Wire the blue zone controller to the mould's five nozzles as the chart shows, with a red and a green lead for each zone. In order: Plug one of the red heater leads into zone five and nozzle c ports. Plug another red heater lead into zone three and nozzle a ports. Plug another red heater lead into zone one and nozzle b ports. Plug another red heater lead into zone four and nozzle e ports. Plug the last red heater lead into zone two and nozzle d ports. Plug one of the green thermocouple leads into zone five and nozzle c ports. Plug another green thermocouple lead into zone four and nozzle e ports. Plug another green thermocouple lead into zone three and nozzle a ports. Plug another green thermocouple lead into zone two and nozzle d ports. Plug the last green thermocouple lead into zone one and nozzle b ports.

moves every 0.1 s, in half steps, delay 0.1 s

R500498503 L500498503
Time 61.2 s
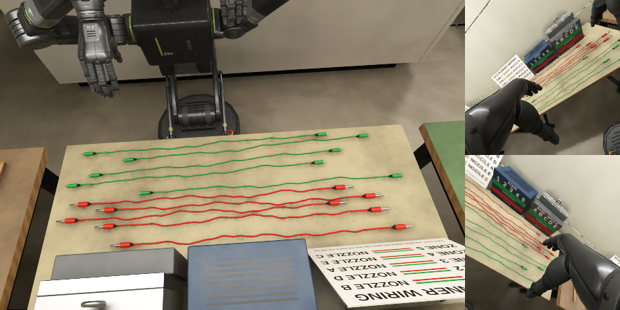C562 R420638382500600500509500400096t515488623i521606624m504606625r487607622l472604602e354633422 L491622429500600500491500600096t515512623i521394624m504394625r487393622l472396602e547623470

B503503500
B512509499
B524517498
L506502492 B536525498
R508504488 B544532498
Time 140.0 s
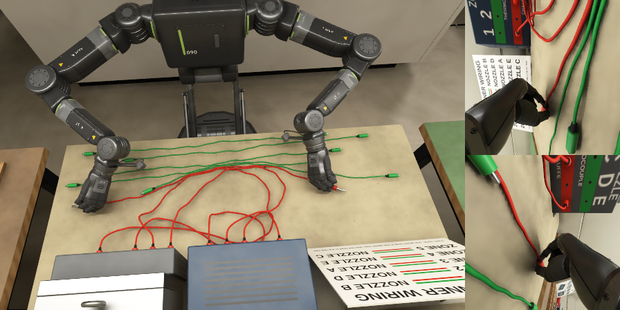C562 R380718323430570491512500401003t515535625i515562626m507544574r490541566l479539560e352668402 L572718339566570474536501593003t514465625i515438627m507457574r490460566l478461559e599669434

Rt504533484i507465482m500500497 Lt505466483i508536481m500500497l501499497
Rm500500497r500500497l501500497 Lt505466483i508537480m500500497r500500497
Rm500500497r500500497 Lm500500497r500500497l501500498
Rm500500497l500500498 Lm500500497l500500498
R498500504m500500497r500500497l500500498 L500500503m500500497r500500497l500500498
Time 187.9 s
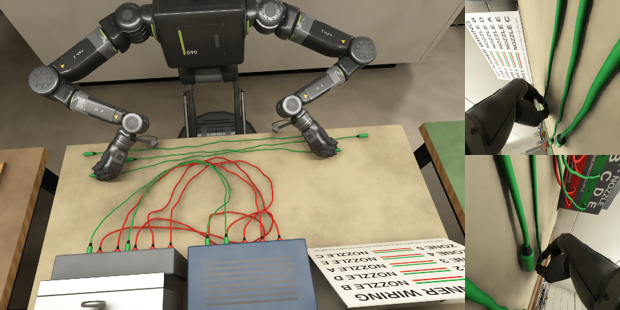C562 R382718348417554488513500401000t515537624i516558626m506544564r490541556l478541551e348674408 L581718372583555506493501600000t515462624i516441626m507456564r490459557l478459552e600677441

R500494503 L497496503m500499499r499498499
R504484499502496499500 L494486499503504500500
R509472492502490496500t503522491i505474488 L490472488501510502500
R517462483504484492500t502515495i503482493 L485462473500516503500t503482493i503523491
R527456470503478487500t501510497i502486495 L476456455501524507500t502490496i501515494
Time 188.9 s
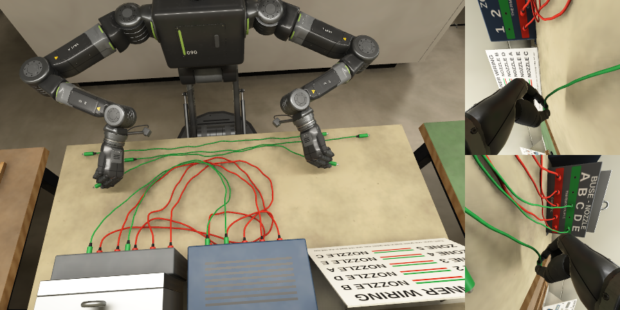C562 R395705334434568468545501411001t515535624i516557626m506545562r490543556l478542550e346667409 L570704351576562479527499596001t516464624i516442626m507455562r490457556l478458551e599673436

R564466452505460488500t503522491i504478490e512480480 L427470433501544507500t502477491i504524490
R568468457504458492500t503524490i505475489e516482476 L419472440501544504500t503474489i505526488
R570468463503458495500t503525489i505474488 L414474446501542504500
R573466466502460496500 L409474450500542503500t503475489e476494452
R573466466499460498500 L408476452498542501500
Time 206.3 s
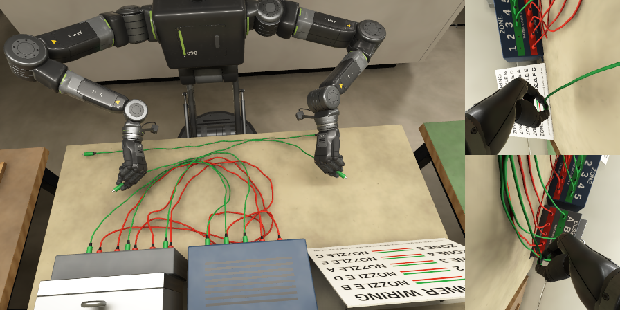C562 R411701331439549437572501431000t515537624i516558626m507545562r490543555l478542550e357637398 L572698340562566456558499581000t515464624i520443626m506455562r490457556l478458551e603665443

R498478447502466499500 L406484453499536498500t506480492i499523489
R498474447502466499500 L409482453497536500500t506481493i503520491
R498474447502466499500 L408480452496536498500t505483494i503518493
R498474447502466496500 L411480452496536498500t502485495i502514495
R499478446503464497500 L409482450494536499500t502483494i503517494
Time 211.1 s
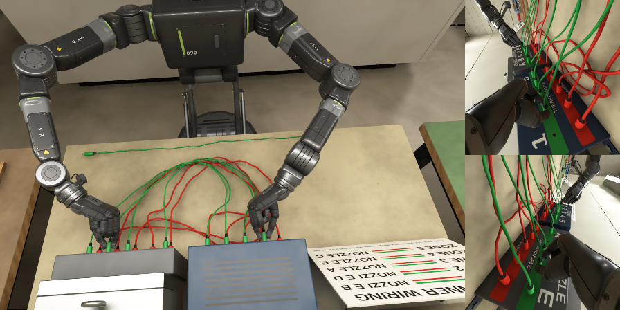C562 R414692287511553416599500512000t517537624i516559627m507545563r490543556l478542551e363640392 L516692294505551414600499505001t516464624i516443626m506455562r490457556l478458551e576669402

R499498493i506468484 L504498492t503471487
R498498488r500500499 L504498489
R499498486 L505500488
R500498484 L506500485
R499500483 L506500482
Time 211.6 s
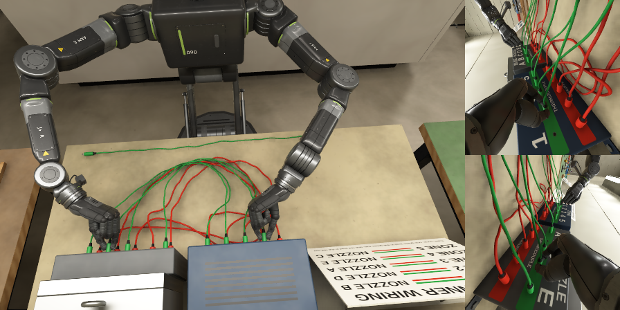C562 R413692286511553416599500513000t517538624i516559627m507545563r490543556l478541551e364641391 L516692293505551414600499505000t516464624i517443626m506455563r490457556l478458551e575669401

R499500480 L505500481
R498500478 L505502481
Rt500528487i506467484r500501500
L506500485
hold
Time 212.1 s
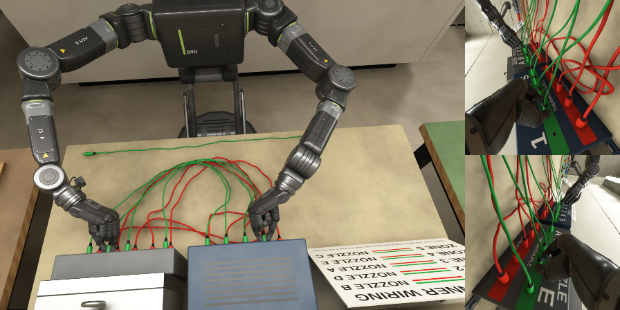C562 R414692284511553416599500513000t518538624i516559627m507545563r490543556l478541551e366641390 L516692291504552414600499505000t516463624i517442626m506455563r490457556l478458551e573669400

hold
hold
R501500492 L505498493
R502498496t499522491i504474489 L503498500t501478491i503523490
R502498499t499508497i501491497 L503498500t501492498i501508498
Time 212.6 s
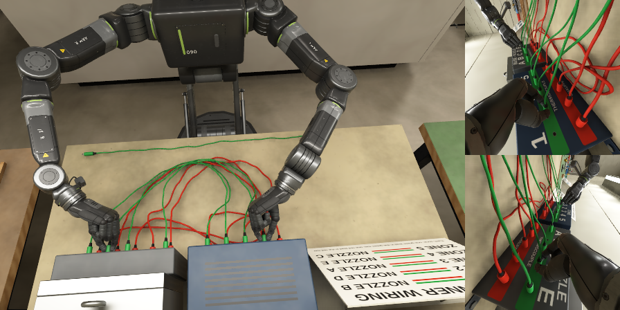C562 R414692284511553416599500513000t518538624i516558627m507545563r490543556l478541551e365641390 L516692292505551414600499505000t516464624i517442626m506455563r490457556l478458551e574669400

Rt500499500i500501500 L502498499t500501500i499500500
Ri500502500 Lt500501500i499499500
Rt500499500i500502500 Lt500502500i500499500
Rt500498500i500502500 Lt500502499i500498499
Rt500495500i500505499m500500502r500499501l500499501 Lt500506500i500495499m500501502r500501501l500501501
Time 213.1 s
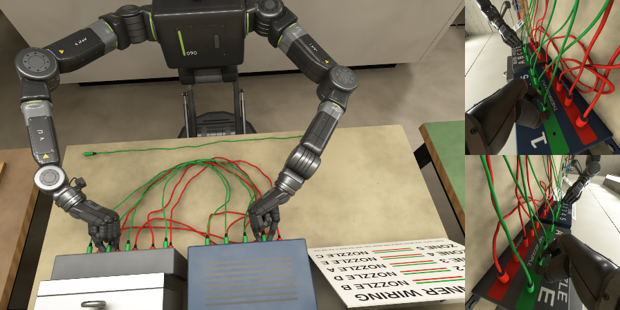C562 R414692284510553416599500512003t518535624i516561627m507545563r490543556l478541551e365641390 L516692291505551414600499505004t516466624i517440627m506455563r490457556l478458551e574669400

Rt498492500i499505499m500499505r500500503l500499504 Lt499506500i498494499m500500502r500501502
Rt498494500i499503499m500499504r500498506l500499503 Lt499504500m500501504r500502506l500501504
Rt498498500m500499507r500499503l501499506 Lt499501500i499499500m500503505r500501504
Rr500497504 L501498504m500502505r500502506l501501506
R501494507500502500500i500499500m499500505r500499505l501499504 L499494508m500500503r500501505l501500503
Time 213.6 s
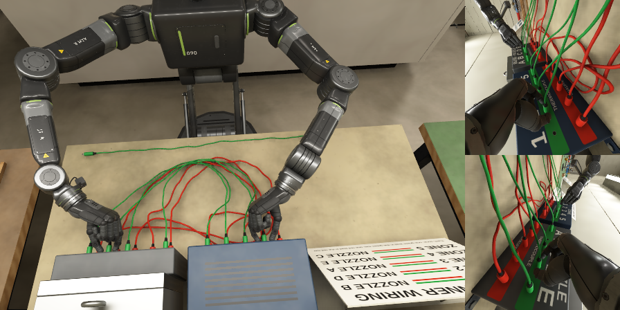C562 R414692284510553416599500512012t516528624i515566626m507543570r490541561l478540557e365641391 L516692291505551414600499505011t515471624i515434626m506457568r490459561l478460555e574669400

R500488516 L498488517501498502500m500500502l500500503
R497478531497504500500m500500502r500500502 L500478531500492503500m500500502l500500502
R490474545493508498500r500500501 L507472546500488503500m500500502r500500501l501501502
R482474559485510497500m500500501 L515470563503480503500m500500502l501500501
R473478571477512498500 L526474575504472505500m500500502l501501501
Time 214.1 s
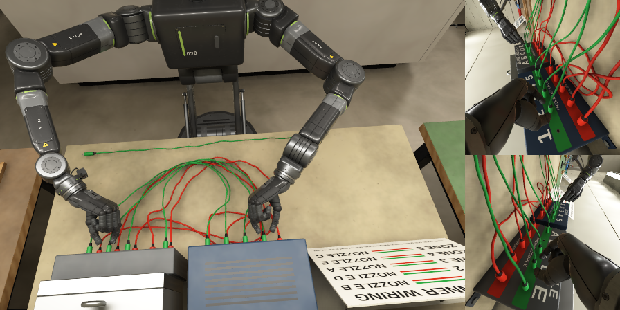C562 R412688290507550414600499508010t516529624i515565626m507543574r490540566l479539559e359638396 L517688298510551415599501512010t515471624i515435626m507457572r490460566l479461559e579667404

R467486579471514496500t500499500 L536482584502464506500m500499502
R465496581468516496500 L545492585501460507500
R465506573472518497500 L545500577501460507500
R470506564479518499500 L541504565502464506500
R473510561482520500500 L540508563504464505500
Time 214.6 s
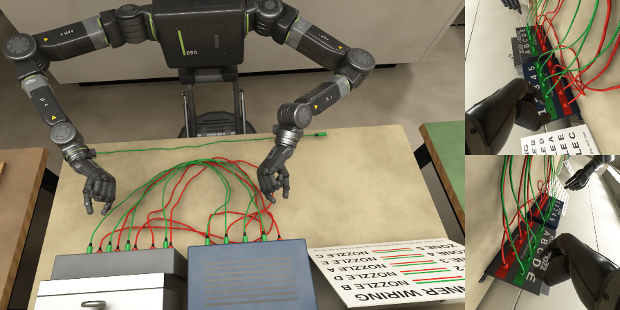C562 R403686309495528404600497494011t515528624i515565626m506543574r490540566l479539559e340652417 L528685319533554422591506542011t515471624i515435626m507457574r490460566l479461560e590668417

R469514570484526500500 L546512571505462506500
R464514579489532499500 L552514582505458506500
R466512585495536497500 L556516589506454508500e522498539
R470514582501538494500 L554518587508454509500
R470518577509542492500 L553518583509456508500
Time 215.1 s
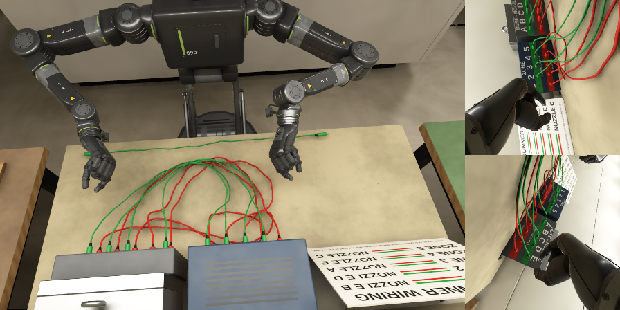C562 R394689328470519407595494468011t515528624i515565626m506543574r490540566l479539559e333661435 L541689339554559440570509571011t515471624i515435626m507457574r490460566l479461560e596670427

R469516572515544490500 L552518579509458508500
R471516565518544488500 L550518576509460508500
R472516560521544485500 L547518570509462508500
R474516550523542481500 L544516565509464508500
R476514543525542480500 L543516561510466510500
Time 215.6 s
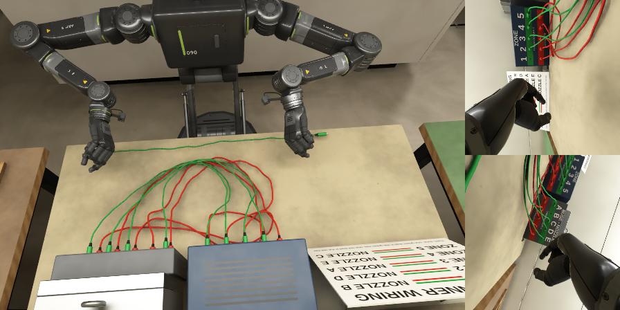C562 R385694347441536428575492435011t515528624i515565626m506543574r490540566l479539559e332659441 L554694360566567465540508591011t515471624i515435626m507457574r490460566l479461560e600669436

R478514536525542477500 L540516555508470509500
R478514536524540475500 L540518548508470509500
R477516535521540472500 L536520543508472509500
R477518538521538472500 L535520539506474508500
R478520536520538471500 L532522536506476508500
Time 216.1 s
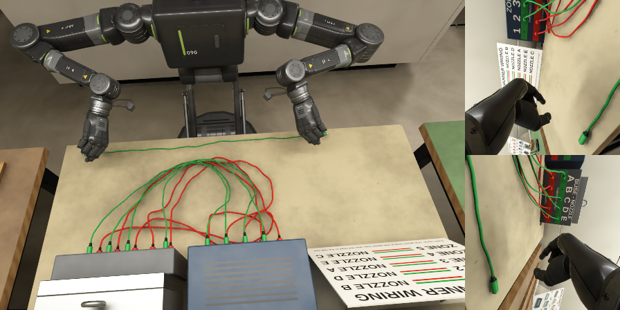C562 R378699358432562460546494411011t515528624i515565626m506543574r490540566l479539559e332660438 L564699374566574487514505599011t515471624i515435626m507457574r490460566l479461560e603667444

R480520535517536473500 L530524530506476508500
R482522528513532479500 L523526525505478506500
R487522521510526484500 L517524520504482505500
R492520515508518491500 L509520514503486503500
R496514508505510496500 L504514507501490502500
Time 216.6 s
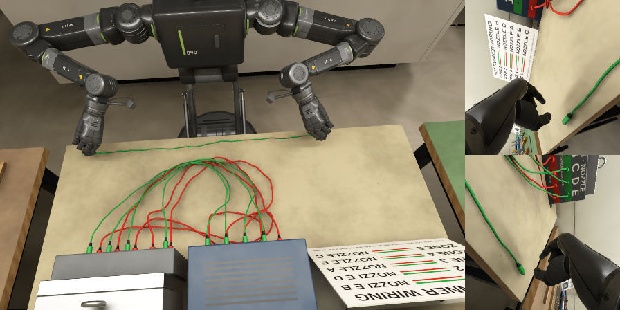C562 R374705367439578487519499402011t515528624i515565626m506543574r490540566l479539559e332659439 L570705381562578502496501600011t515471624i515435626m507457574r490460566l479461560e604666449

R500506503502504499500
hold
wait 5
R500500497 L500500497
hold
L499500498501500502500
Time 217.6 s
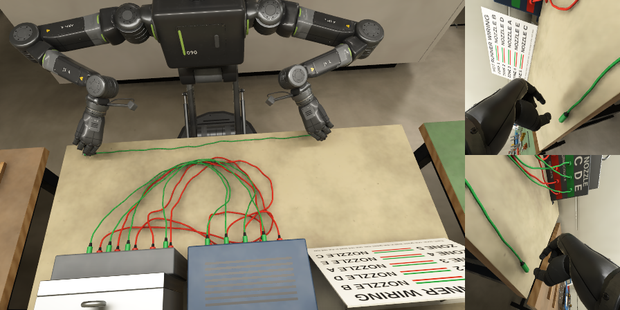C562 R374707367439579490516500401011t515528624i515565626m506543574r490540566l479539559e333659438 L570707382562578504492501600011t515471624i515435626m507457574r490460566l479461560e604667448

L500500500
R500500500
hold
L500500500499500498500
R500504500501502504500e500496490 L500504503501500494500
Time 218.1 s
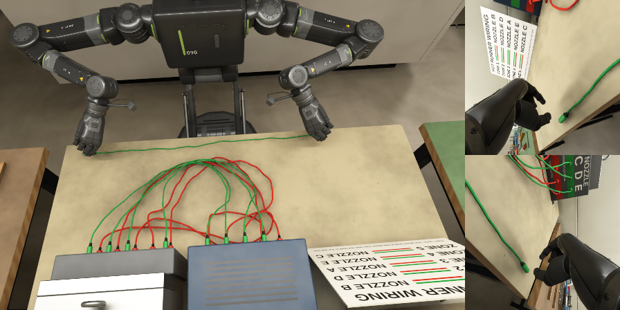C562 R374707367439579490516500401011t515528624i515565626m506543574r490540566l479539559e333659438 L570707382562579504492500600011t515471624i515435626m507457574r490460566l479461560e604667448

R498508501499502511500 L499508506501500489500
R496514501497504518500 L500516513503498482500
R495524504498506525500 L501522517502498475500
R497526505497506528500 L500526518503498472500
R497526505497506528500 L498526517503500472500e487522469
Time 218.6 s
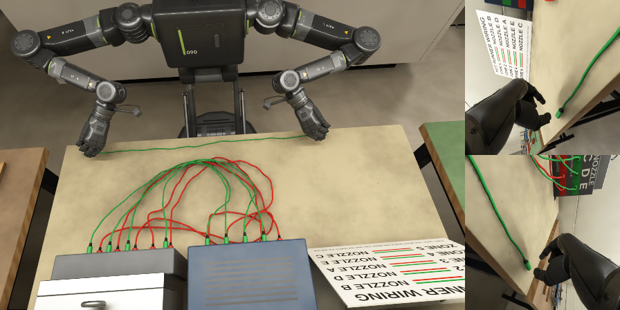C562 R372710368428569491513500401011t515528624i515565626m506543574r490540566l479539559e334661433 L570710385573569506491500600011t515471624i515435626m507457574r490460566l479461560e602671445

R497520505498504523500 L496522514503500479500e492490462
R498516504499504514500 L499516508501500486500e494460458
R498512501498502510500 L497514505501500492500e493442451
R498516501499502508500 L499514506501500492500e489434446
R498516501499502506500 L505514506502498493500e490450459
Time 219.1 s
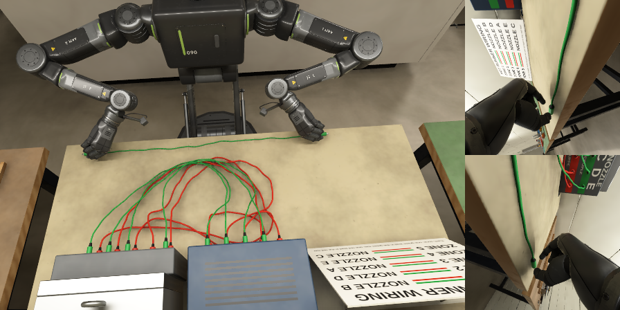C562 R371715369418557492510500400011t515528624i515565626m506543574r490540566l479539559e337667425 L570715387582557506492500600011t515471624i515435626m507457574r490460566l479461560e600667435

R498518501500500503500 L507518505502498496500e491478476
R500516503500500503500 L501518504
R500510500 L500510503
L501504502
R500502500t500501500
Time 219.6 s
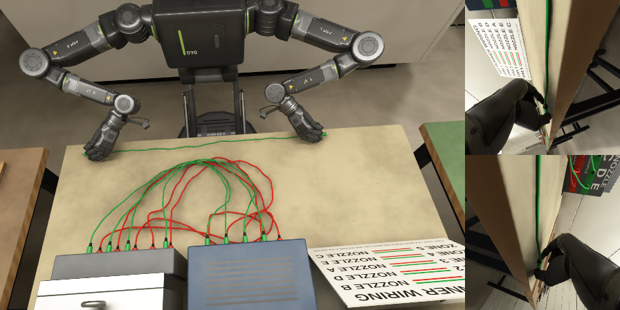C562 R371718369416554492509500400011t515528624i515564626m506543574r490540566l479539559e338669424 L571718388583555507491500600011t515471624i515435626m507457574r490460566l479461560e598661429

Ri500501500
Lt500501501
Rt501501500
Rt501504500i500496500 Lt500497500i500504500
R500502500t501505500i501495500 L500502500t500494500i500505500
Rt501505500i501494500 Lt501493500i501506500
R500504500t501505500i501493500 Li501507500
Rt501505500i501492499 Lt501494500i501508500
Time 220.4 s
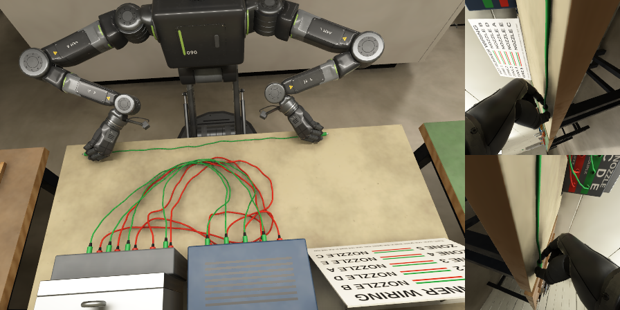C562 R371718369416554492509499400007t514532624i515563626m506543574r490540566l479539559e338670423 L571718388583555507491500600005t514467625i515437626m507456574r490460566l479461560e598661429

Rt500505500i501491499 Lt500494499i501509499
Rt500505500i501490499 Lt500496499i501511498
Rt501502499i501493498 Lt501492497i502514496l500500499
Rt502512496i503484494m500500498r500500498l500500499 Lt502483493i504523491m500500497r500500497l500500498
Rt503521491i504476489m500500497r500500497l500500497 Lt503474489i506530486l501500497
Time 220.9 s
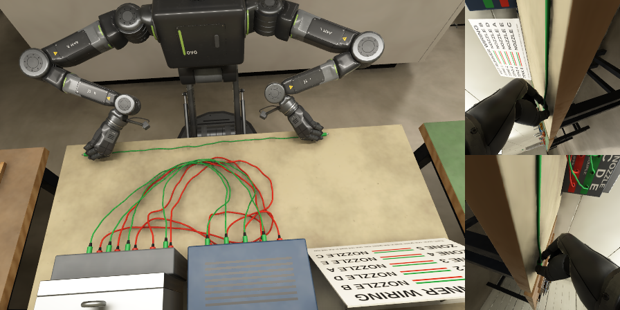C562 R371718369416554492509499400001t514535625i515559627m506543574r490540566l479539559e338670423 L571718388584555507491501600000t515464625i515440627m507456574r490460566l479461559e598661429

Rt504527488i506472486m500500497l501500497 Li506530486m500500497r500500497
Rt503525489m500500497r500500497 Lm500500497r500500497l501499497
Rt504524490i502470486m500500497r500500497l501501497 Lm500500497r500500497
Rm500500497 Lt504474489m500500497r500500497l500500498
Rm500500497r500500497 Lm500500497r500500497l500500498
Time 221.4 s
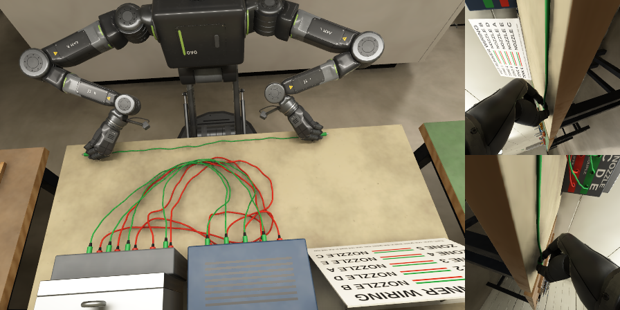C562 R371718369416554492509499400000t513538624i515559627m506543570r490540562l479539556e338670423 L571718388584554507491501600000t515463624i516442627m507456569r490460561l479460555e598661429

Rm500500497r500501497l500500498
Lm500500497r500499497l500499498
Rm500500497r500501498l500501498
Lm500500497l500499498
hold
Rt504524490m500501498r500501499l500501499 Lm500499498r499499499l500499499
hold
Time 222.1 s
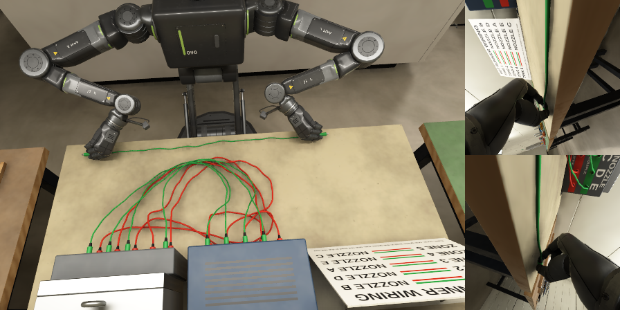C562 R371718369416554492509499400000t513538624i516559627m506544564r490541557l479541552e338670423 L571718388584554507491501600000t515463624i516442627m507456564r490459557l479459551e598661429

R500500503 L500500500
R500494503503498497500t504524490r499501499 L499492498r500498499l500499500
R506482495503494497500 L495480488501506502500
R511470485502488496500t504524490i505471487r499501499 L494468477499512506500t503479492i505524490
R519460466502480490500t503517494i503479492r500501499 L491462461500520510500t502486496i503517494
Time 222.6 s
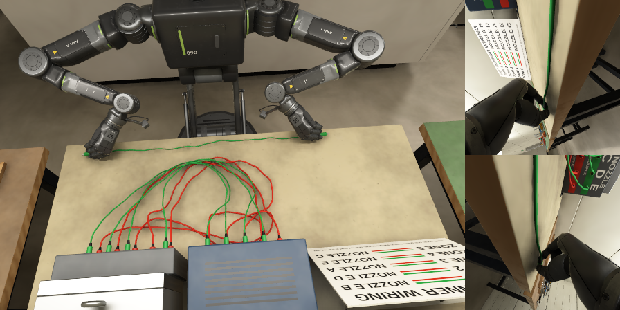C562 R371717368417555491511500401000t512538624i517558627m506545563r490542556l478542551e338669424 L570717387583555506492500600000t515463624i516442627m507455563r490457556l478458551e598661429

R526458447504472483500t503511497i502485495 L488460445500530516500t502488496i503515495
R535456427506464479500t503512496i501484494 L485460429501538520500t502487495
R542460416508458478500t505516495i499483493 L482462419504544523500t502483494i503518493
R548460411506454479500t506519493i502480492 L477464410505546522500t502481493i503521492e510478534
R554462411506454482500t506522492i504478491 L473466405505548519500t502478492i503523490e506476516
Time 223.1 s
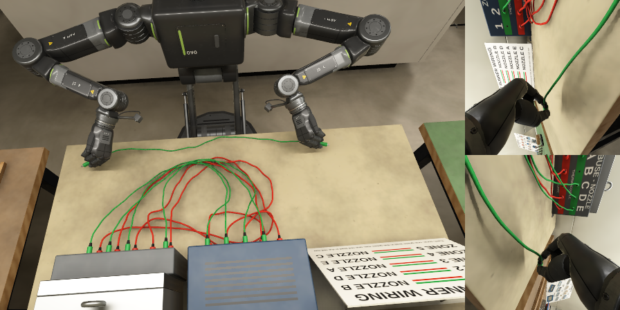C562 R379708353430566474536502407000t511536624i516558626m506545563r490543556l478542551e336663426 L566708371574566486520499598000t515464624i516442627m507455563r490457556l478458551e602655439

R562464415506454485500t506525490i505475489e511490470 L468466405504548515500t503476490i504526488
R571468420505452491500t506527489i504473488e518490456 L460466408502548512500t503474489i502528487
R578466425502452493500i504473487 L452464410501548507500t505474489
R583470431500452497500 L447470414500550503500t507474489
R587468436497454500500 L441468414497550500500
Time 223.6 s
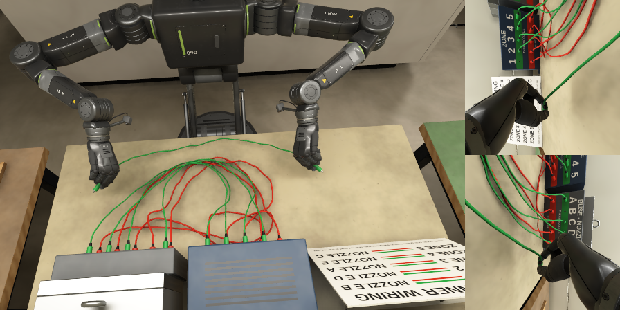C562 R397699331452575454571501429000t510537624i517557626m506545563r490543556l478542551e340661417 L557700346555574462558499582000t513463624i517442626m507455563r490457556l478458551e601649436

R587468439494454502500 L438470416494548499500
R587468439491452502500 L437472417492548496500
R584470438487452503500 L438474419488548495500
R581480435483454504500 L442480418484548493500
R576490432478454505500e546498452 L445488415480548491500e457478442
